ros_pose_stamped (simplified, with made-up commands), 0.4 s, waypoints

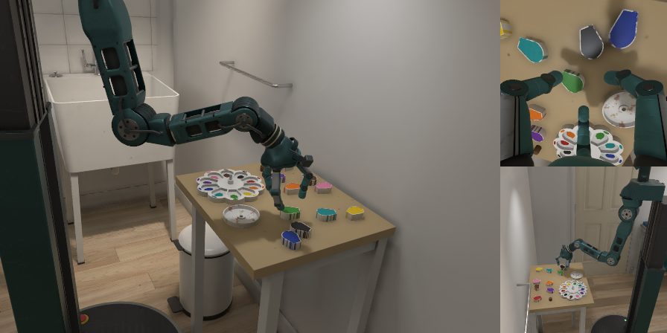R 491 -144 873, 19 -8 -98, -97 11 -20, 66, tips 0 -42 152, 36 21 152, -36 21 152. Base. Camera 127 -958 1344, 28 87 -41, 96 -28 7
pose: {position: {x: 0.4906, y: -0.1440, z: 0.8733}, orientation: {x: -0.659, y: 0.745, z: -0.093, w: 0.048}}
gripper: {position: 0.0665}
thumb: {thumb_x: 0.0000, thumb_y: -0.0420, thumb_z: 0.1523}
index: {index_x: 0.0357, index_y: 0.0206, index_z: 0.1522}
middle: {middle_x: -0.0359, middle_y: 0.0207, middle_z: 0.1522}
base: {forward: 0.0000, left: 0.0000, turn_left: 0.000}

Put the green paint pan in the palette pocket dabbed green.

pose: {position: {x: 0.5119, y: -0.1218, z: 0.8447}, orientation: {x: -0.679, y: 0.734, z: -0.001, w: -0.002}}
gripper: {position: 0.0667}
thumb: {thumb_x: 0.0000, thumb_y: -0.0421, thumb_z: 0.1529}
index: {index_x: 0.0360, index_y: 0.0208, index_z: 0.1523}
middle: {middle_x: -0.0362, middle_y: 0.0208, middle_z: 0.1523}
